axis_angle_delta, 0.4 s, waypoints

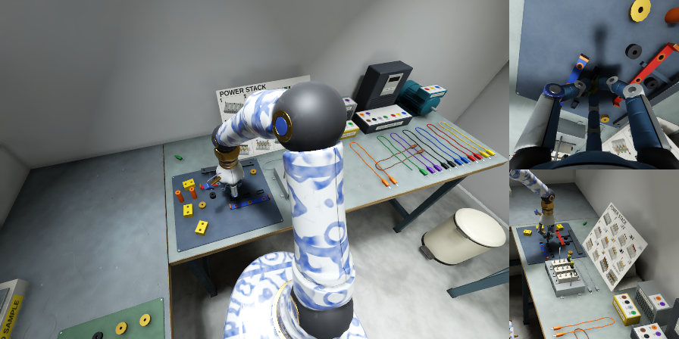R 465 125 63, 1 0 -100, 99 11 1, 12, tips 0 -13 146, 13 7 146, -13 7 146. Base. Camera 17 135 690, 64 -13 -76, -20 -98 0

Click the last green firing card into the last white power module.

position: 0.8 -3.9 7.5; rotation: -0.11 0.96 0.24 0.1; gripper: 0.0; thumb: 0.0 0.8 -0.4; index: -1.2 -0.7 -0.7; middle: 1.2 -0.7 -0.7
base: 0.0 0.0 0.0
